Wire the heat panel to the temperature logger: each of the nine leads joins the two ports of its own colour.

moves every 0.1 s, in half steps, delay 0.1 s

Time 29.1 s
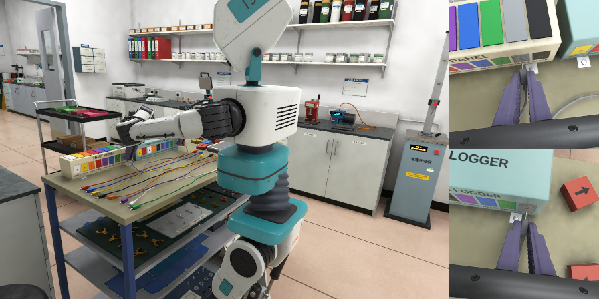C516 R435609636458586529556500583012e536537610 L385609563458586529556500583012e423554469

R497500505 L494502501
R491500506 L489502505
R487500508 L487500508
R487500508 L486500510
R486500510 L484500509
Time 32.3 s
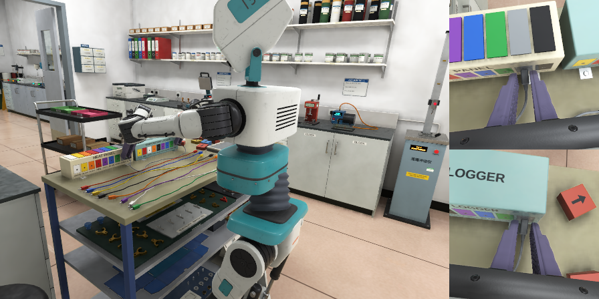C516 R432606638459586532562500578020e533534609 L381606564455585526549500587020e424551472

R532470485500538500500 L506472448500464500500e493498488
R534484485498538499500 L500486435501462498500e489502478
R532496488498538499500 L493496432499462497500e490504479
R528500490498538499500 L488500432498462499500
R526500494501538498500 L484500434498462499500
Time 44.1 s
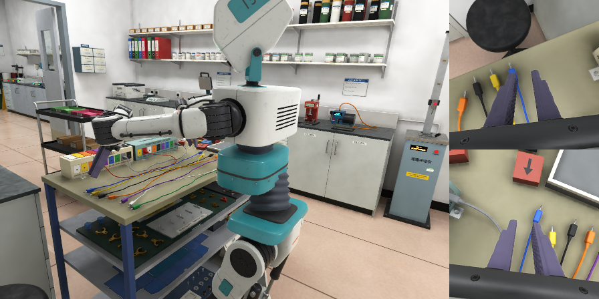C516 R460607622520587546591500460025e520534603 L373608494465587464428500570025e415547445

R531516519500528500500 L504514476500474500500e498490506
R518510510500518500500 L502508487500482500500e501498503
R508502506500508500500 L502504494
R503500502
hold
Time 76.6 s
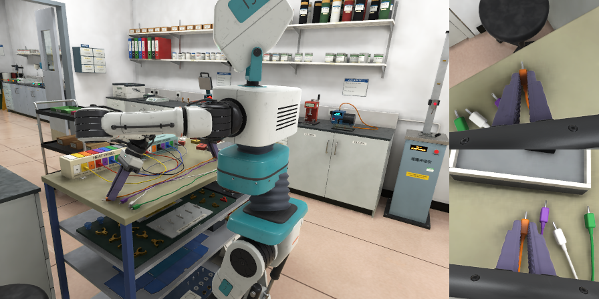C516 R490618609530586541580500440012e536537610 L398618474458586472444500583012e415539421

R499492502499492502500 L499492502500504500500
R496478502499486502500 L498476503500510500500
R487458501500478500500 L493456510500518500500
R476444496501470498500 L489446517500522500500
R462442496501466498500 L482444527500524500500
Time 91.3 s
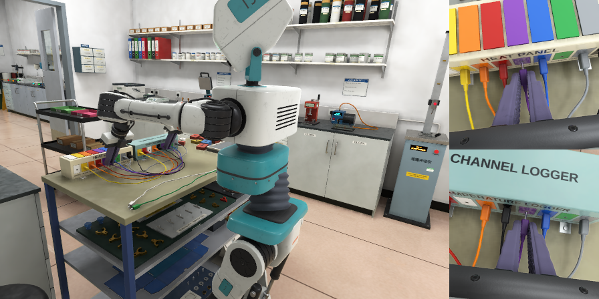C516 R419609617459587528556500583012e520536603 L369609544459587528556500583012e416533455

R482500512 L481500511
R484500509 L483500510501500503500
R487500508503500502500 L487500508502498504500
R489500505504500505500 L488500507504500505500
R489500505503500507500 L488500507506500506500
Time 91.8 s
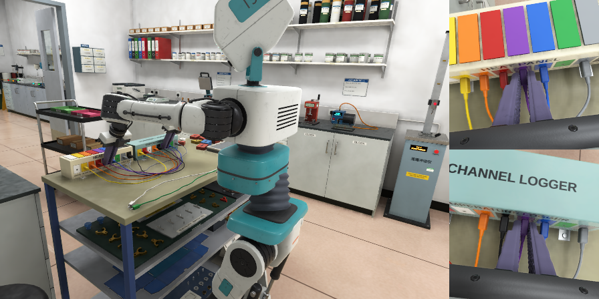C516 R417609619458586529556499583012e518537602 L367610545458586528556500583012e416534456

hold
hold
R493500503501500503510 L495500504502500501510
R500500500500500500508 L499498502500500500508
L500498500
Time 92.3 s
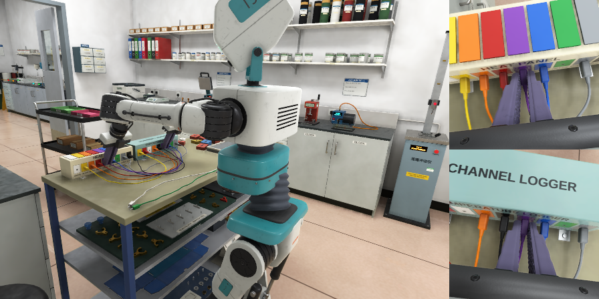C516 R417609619458586529556500583012e519537603 L367610545458586529556500583012e416533456

hold
hold
hold
hold
hold
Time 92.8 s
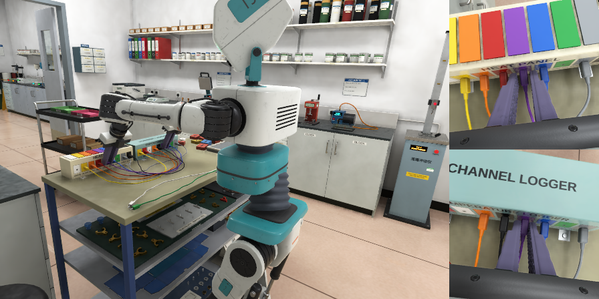C516 R417609619458586529556500583020e519537603 L367609545457586529556500583020e416533455

hold
hold
R504490498500504500500 L502490497500494500500
R511478495500508500500 L507478493502484501500
R523464491500512500500e513468506 L518466483501474503500
R536460486500518500505e516464508 L529460469499468502500
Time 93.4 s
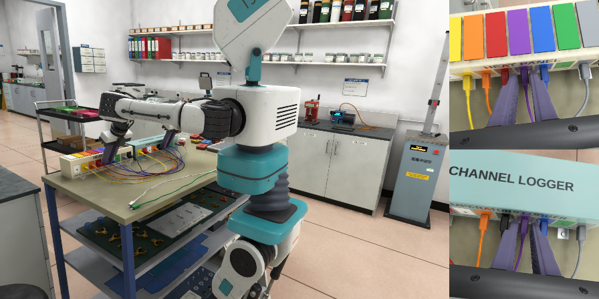C516 R418606618459586531560500580020e521533604 L368606544454585526549500587020e416530455

R554470481498522499500 L539468454499464502500
R565484479498520499500 L545484444497462501500
R567496483500520500500 L545496441497462501500
R563500485501522498500 L541500439500460500500
R559500487499522497500 L538502441500460500500
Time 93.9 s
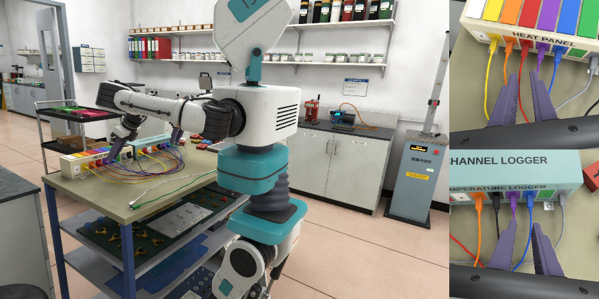C516 R434601613465585538574500567025e530529608 L379600530447584508516501599020e416524451

R558500489498520499500 L536502443497462501500e502490504
R557502490498520499500 L537502445496462499500e503486502
R559502492498522499500e518492505 L537500445497462501500
R557500490499522497500e518490505 L535500444498462499500
R558500489501520498500e518496505 L534500443498462499500
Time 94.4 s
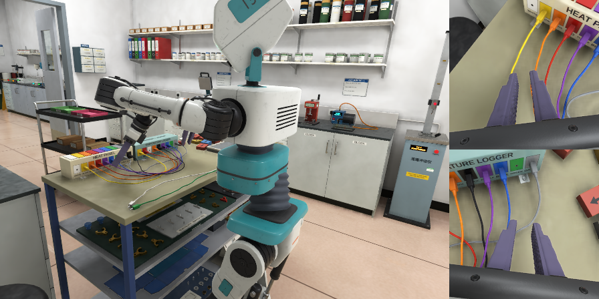C516 R451600610474586544586500551025e536528610 L389600514447584487479502598020e416522451

R558502489500520500500e524496507 L535500444497462501500
R557502490498520499500 L537502445497462501500
R557500490498522499500 L535500444497460501500
R556500489498522499500 L535502444498460499500
R558500489499520497500 L535502444498462499500e498500489
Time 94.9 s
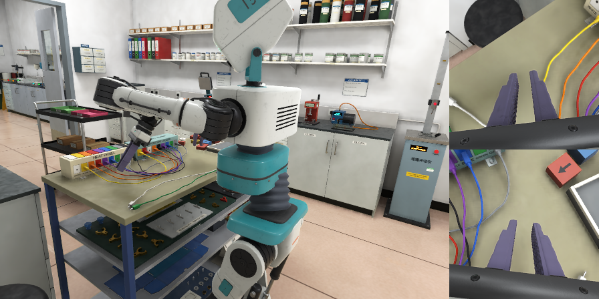C516 R467601607483586548595501532025e543528611 L399600498455583468445503584020e416522449

R558500489501520498500 L535500444496462499500e501484491
R557504490500522500500 L535502444496462499500e501486488
R557508490498522499500 L537506445498462499500e498498482
R558514489498520499500 L537514445498462499500e497500479
R558520489500520500500 L535518444498462499500e501490481
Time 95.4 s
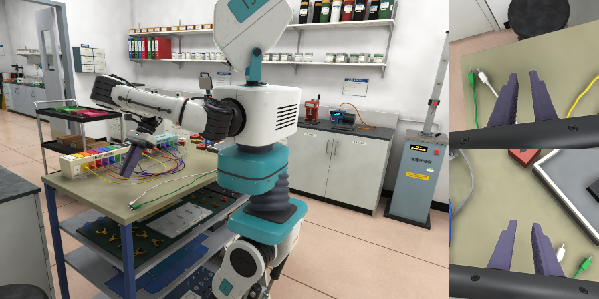C516 R483602604493586550599500513025e549529613 L409602483471583452419505558020e416521445

R557524490501522498500 L535522444497462498500e499498480
R556526489499522497500 L536526447497462498500e496508473
R552526491498520499500 L534526450498462499500e496514471
R544522491500518500500 L528520459498464499500e496516471
R531516494500516500500 L519514472498474499500
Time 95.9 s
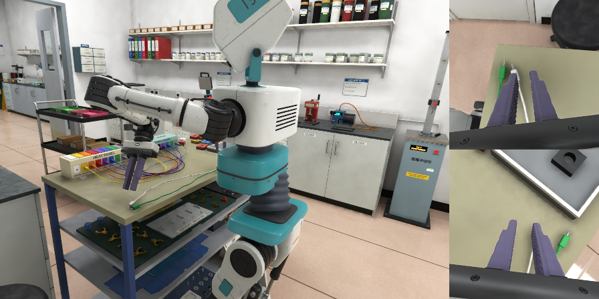C516 R498608601503587550600500493025e553532613 L419608468490582444403506525020e415522438

R519510496498510499500 L511510483498482499500
L506504492
R503502499500502500500
L500500500
hold
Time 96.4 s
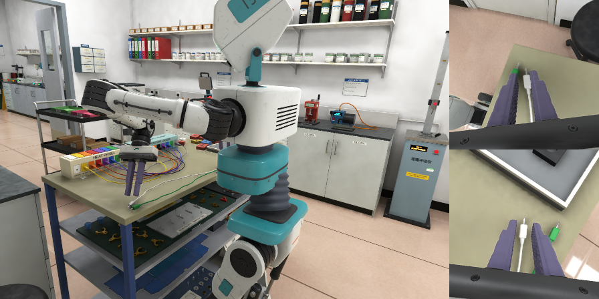C516 R502610600506587550599500487025e554533613 L421610465497582442401507514020e415523436

hold
R499506497500498500500 L497508501
R501516496500496500500 L497516501
R501526496 L498526499
R499532497500498500500 L501534498
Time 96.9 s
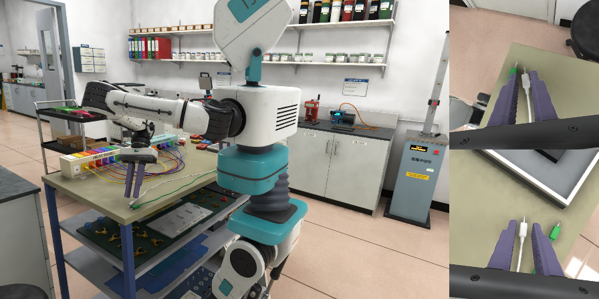C516 R502614600506587550599500488025e553535613 L421613465497582442401507514020e414525437

R500530500 L503530499
R500520500 L502520501
hold
R499504497 L500504500
R499504497498500499475 L500504500501500498480
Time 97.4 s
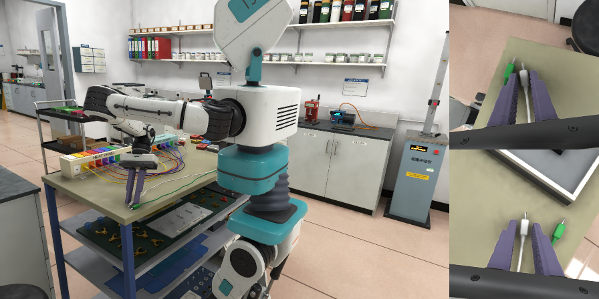C516 R502618600506586550599500489025e552537613 L421617465497582442401507514020e414528438

hold
hold
hold
hold
hold
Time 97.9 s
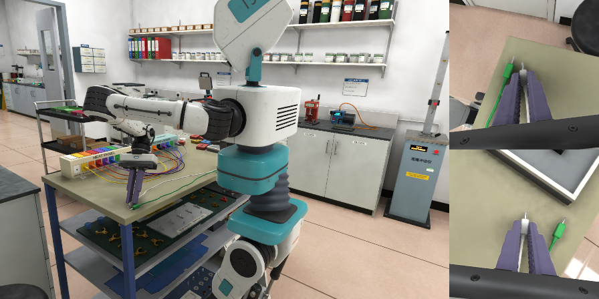C516 R502618600506586550599500489012e552537613 L420617465497582443401507514012e414528438

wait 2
R500492500500496500500 L501490498500506500500
R498478499500492500500 L500476500500514500500
R488456499500486500500e512472501 L492458504500524500500e502488497
R478444500500482500500e506466499 L483446510500532500500e506464499
R461442498500482500500 L469442520501536503500
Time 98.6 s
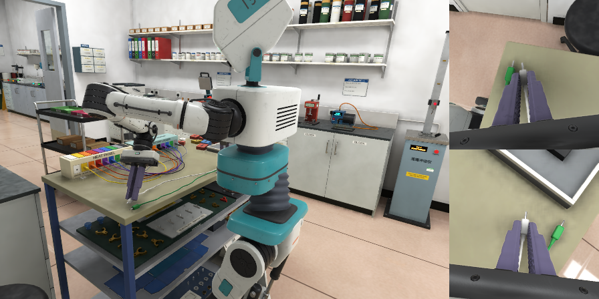C516 R500611599502587550600500497012e554532613 L420611466489582444404507528012e415523436

R446448497500480500500 L461446529501538503500
R438464499500480500500 L454464532500538500500
R432480497500480500500 L450482534500538500500
R430492496500480500500 L451494537501538503500
R432498497502480501500 L451498537501538503500
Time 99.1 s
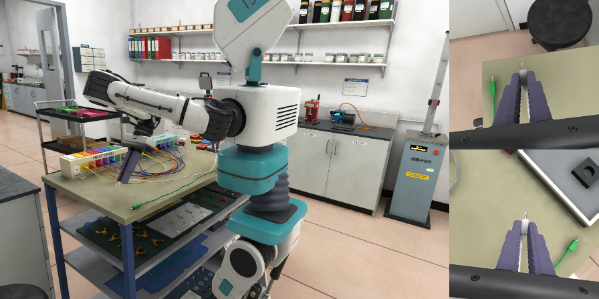C516 R484601599493587549599499516012e545528612 L408601474469582452421506561012e416517438

R432500497501478503500e465494491 L449500536502538501500
R433500496499478502500e468492490 L451500537502538501500
R433500496500480500500e470494491 L451500537502538501500
R433500496500480500500 L451500537502538501500
R432498497501480503500 L450500534502538501500e501492488
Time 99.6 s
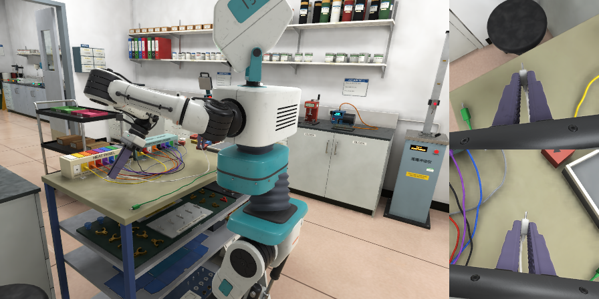C516 R465601598483587547594499535012e535527609 L394601484453582467448504585012e416517437

R433500496501478503500 L450500534502538501500
R433500496500478500500 L451500537502538501500
R432500497500480500500 L452502535502538501500
R432500497499480502500 L452500535502538501500
R433500496501480503500 L454500536503538499500
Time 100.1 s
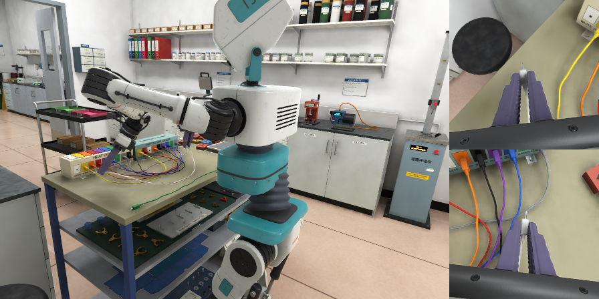C516 R446601597474587543585499553012e526528606 L380601494444582487482503598012e416516433

R433500496501480503500 L453500538503538499500
R433500496500478500500 L451500537502538501500
R433500496500478500500e471500483 L452500535502538501500
R433498496501480503500 L452498535503538499500
R430498496501480503500 L451498537503538499500
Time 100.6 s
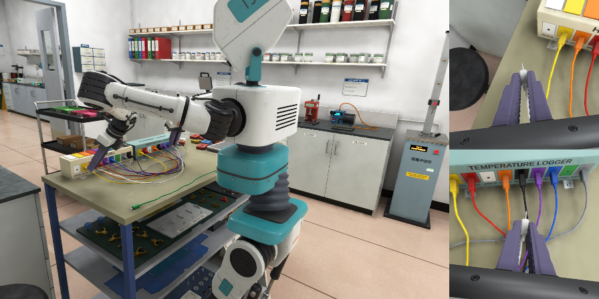C516 R427601596466587537573500569012e517529601 L367601505443582509518502598012e416519429

R430502496500480500500 L451500537502538501500
R435510500500480500500 L455510535502538501500e498510499
R444520501501480503500 L460520531503536499500
R457530502501484503500 L470530523502528501500
R473536504502490501500 L480534515502520501500
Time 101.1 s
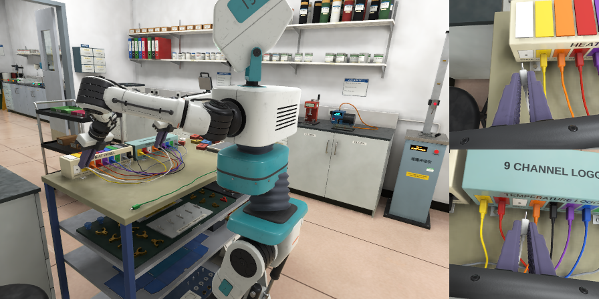C516 R410604596459586530559500581012e508534595 L354604514451582529551500586012e415523429

R486528503 L489528509
R494518501 L497516505
L502508501
R502502501
hold
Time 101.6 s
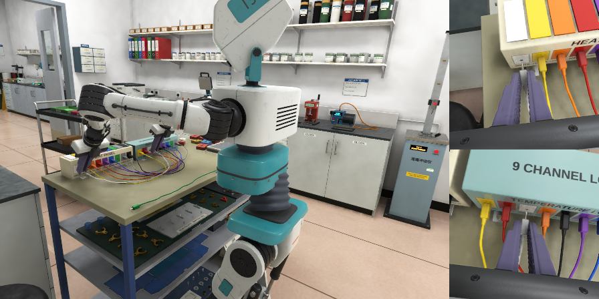C516 R407609596458586529556500583012e507537594 L353609516452582533556500583012e414526431

hold
R499500502 L497500501
R495500504 L493500503
R488500507 L488500507
R483500510 L483500510
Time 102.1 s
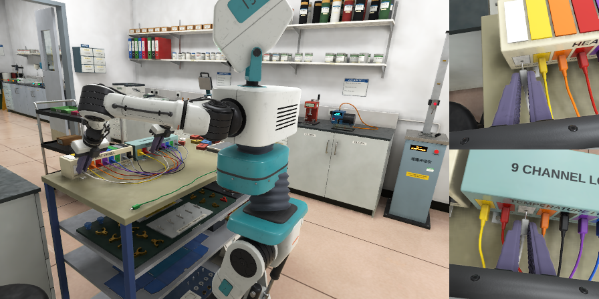C516 R406609597458586529556500583012e506537593 L351609516452582532556500583012e414527432

R482500512e491498489 L482500512
R484500513501500503500e487498491 L481498511501500503500
R485500512 L483500510
R486500510502500504500 L486500507502500504500
R490500508504500505500 L489500505504500505500
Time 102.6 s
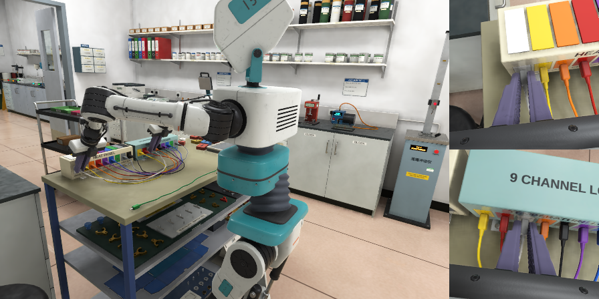C516 R403609599458586528556500583012e504537591 L348609518452582533556500583012e414528435

hold
R490500508504500505500 L491500506504500505500
hold
hold
R495500504501500503510 L495498504502500501510
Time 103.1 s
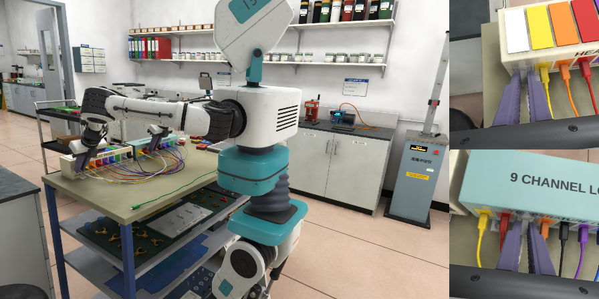C516 R403610599457586529556500583012e504537591 L348609518451580534557500582012e414528434

R499500502500500500508 L500498500500500500508
R500500500
hold
hold
hold
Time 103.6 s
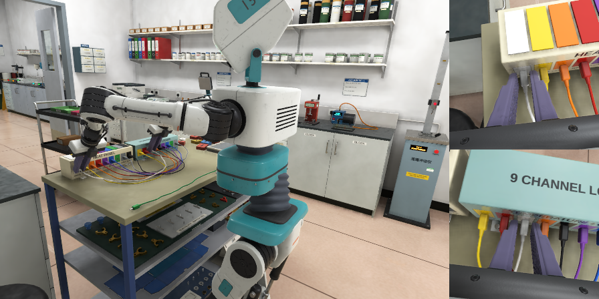C516 R403609599457586529556500583020e505537592 L348609519451580534557500582020e414528434

hold
hold
R504490498500506500500 L504490498500494500500
R511478495500512500500 L509478494500486500500
R527464492500520500500 L523466484500478500500e503470495
R549460492500528500505 L539462471499470497504e506460492
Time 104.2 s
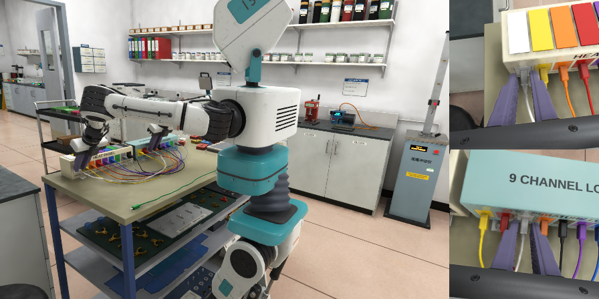C516 R405606598459586532561500579020e505534592 L350606517449580530550500586020e415524433

R573470492500532500500 L555470458498466496500
R590484491498532499500 L567486451498466496500
R598494494498532499500 L571496449499464497500
R600500498499532497500e540482527 L570500446499464497500
R598502501499534497500 L566502448498466496500
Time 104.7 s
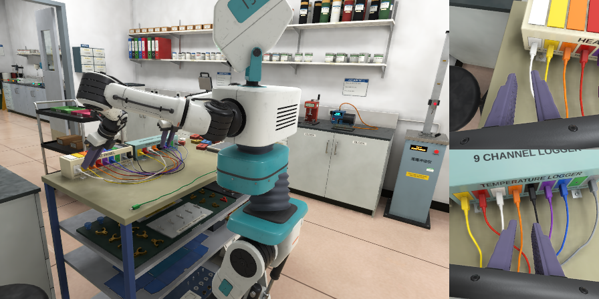C516 R428601596470586542582500557025e516528600 L367600505443582513520499598024e416518427

R595502502498534499500 L565504450498466496500
R594502503498532499500 L564502452498464496500
R594500503499532497500 L563502453499464494500
R594500503499534497500e535494516 L565502454501464496500e501490506
R594502503499534497500e535494516 L564502452499464497500
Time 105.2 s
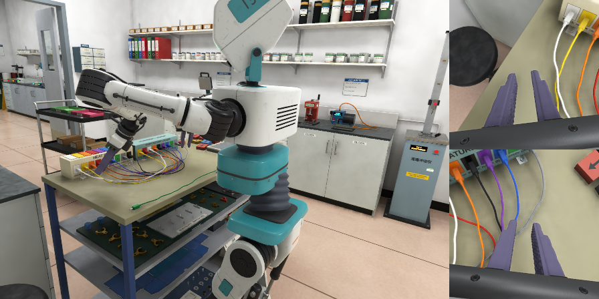C516 R454600596484586549596501529025e526527606 L384600491445583494487499599024e417516426

R596502505499532497500e539496517 L564502452499466497500
R594502503498532499500 L565502454501466496500
R594504503498534499500 L563504453501464496500
R594508503499534497500 L563508453499464497500
R594514503499532497500 L563514453499464497500
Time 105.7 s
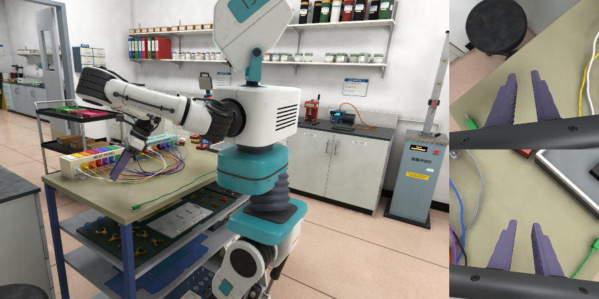C516 R480601597500586551600501498025e538528610 L402601478452585477455499589024e417516427

R593520502498532499500 L563520453501466496500
R593524502498534499500e550512512 L564526452501466496500e497512501
R593526502499532497500e549512509 L563528453501464498500e497510505
R583526503500532500500e550516508 L557526459501466498500
R571524502500530500500e543514505 L550522466502468497500
